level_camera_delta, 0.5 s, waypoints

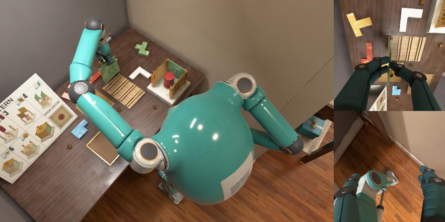R 335 1435 554, -26 91 31, 96 23 15, 126, tips 0 -75 146, 12 74 147, -12 74 147. L -265 1022 753, 3 100 -2, 79 -4 -61, 0, tips 0 8 144, 12 -6 146, -12 -7 146. Base. Camera 2012, 2 90 43, 100 -3 0

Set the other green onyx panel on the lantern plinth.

R500500500500500500500t500500500i500500500m500500500 L582426432497438505500t500474484i500522488m500520488
